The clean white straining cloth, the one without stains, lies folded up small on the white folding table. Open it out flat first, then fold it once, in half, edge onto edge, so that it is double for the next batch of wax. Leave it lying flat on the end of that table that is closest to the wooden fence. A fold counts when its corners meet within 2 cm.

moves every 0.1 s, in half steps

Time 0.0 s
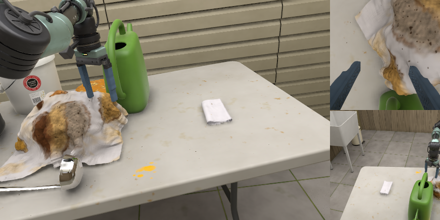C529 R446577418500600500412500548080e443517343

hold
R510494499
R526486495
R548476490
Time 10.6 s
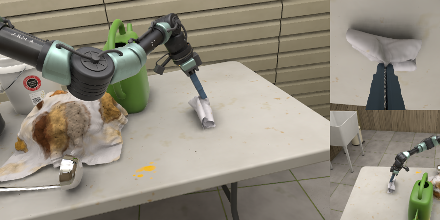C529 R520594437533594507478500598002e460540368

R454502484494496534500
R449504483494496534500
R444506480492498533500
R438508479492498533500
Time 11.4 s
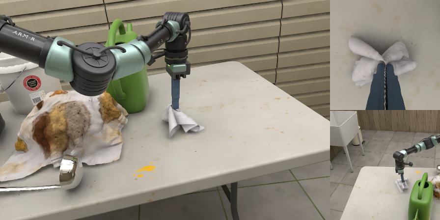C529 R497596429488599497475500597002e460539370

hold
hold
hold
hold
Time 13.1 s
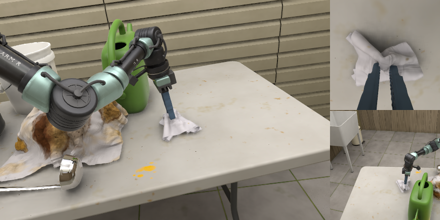C529 R494602426514599504474500597021e450551358

R500500500
hold
hold
R500500500500498500500
R500492500500490500500
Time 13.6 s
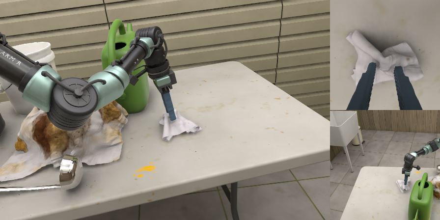C529 R494602426513599504473500596030e450551359

R499484502500480500504
R499478502500472500500
R499476502500468500500
R501476503500464500500
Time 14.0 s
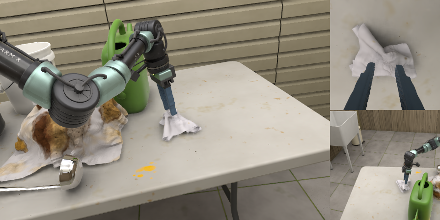C529 R494597427512599506453500588034e452549357

R502478501502464501500
R504486500502464501500
R506492501503464499500
R509498501503466499500
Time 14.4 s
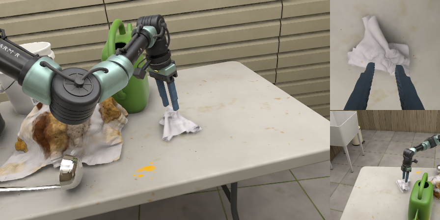C529 R495595427510599511430499572034e454546354

R510500499503466499500
R512500500503464499500
R512500500503464499500
R510500499503466499500
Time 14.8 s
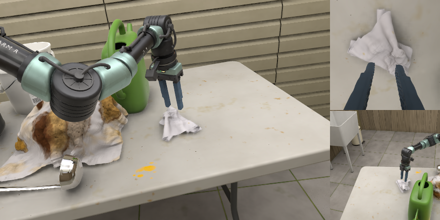C529 R497595427507599515414498551034e456543353

R509502501503466499500
R509502501504464500500
R510500499504464500500
R512500500503466499500e503494502
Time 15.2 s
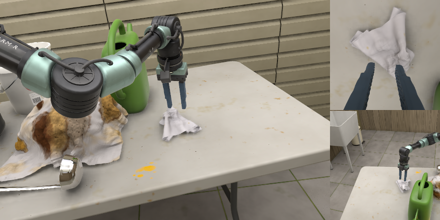C529 R500595427502598519403497526034e458541352

R512500500503466499500e501502510
R509502501503464499500e500506512
R509502501503464499500e502500508
R510500499503464499500
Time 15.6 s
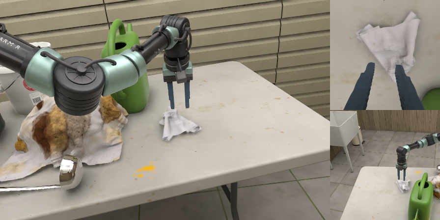C529 R502595427497598521400497499034e458541354

R510500499503466499500
R512500500503466499500e504496512
R512500500503464499500e501502517
R509502501503464499500e504496516
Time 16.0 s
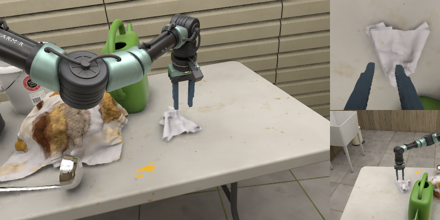C529 R504595427491597522404498472034e459539357

R509502501503466499500
R512500500504464498500
R510500499504464498500e507492516
R509500501503470499500e503498523
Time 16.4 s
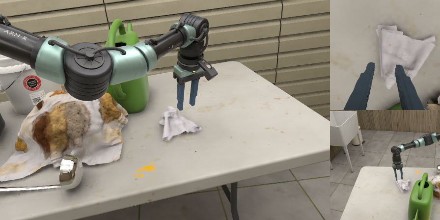C529 R506595427486597521415499448034e461537360

R506502501502476501500e501496517
R504500500500486500500
hold
hold
hold
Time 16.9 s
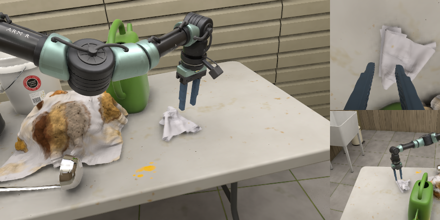C529 R507595427484597520419499441034e462536363

R500502500500510500500
R501504503497520501500
R501506505496528500500
R502506508494532499500
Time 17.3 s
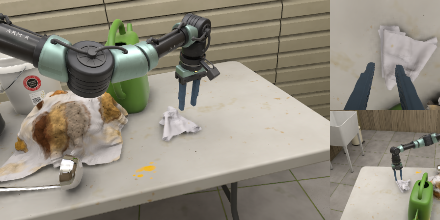C529 R507596428487597520412498452034e461537362

R503506507493534500500
R503506507495534501500
R500506507495534501500
R500504507493534500503
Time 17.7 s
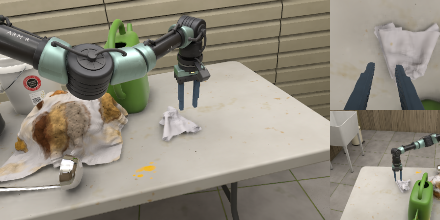C529 R508597429492598518403496476034e461538363

R500504507494534499500
R501506505496532500500e494512510
R503506507495532501500
R502506508495534501500
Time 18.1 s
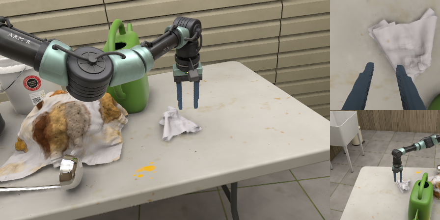C529 R508598431496599516400495501037e460540365

R500506507493534500500
R501506505493534500500
R501504505494534499500
R503504507496534500500
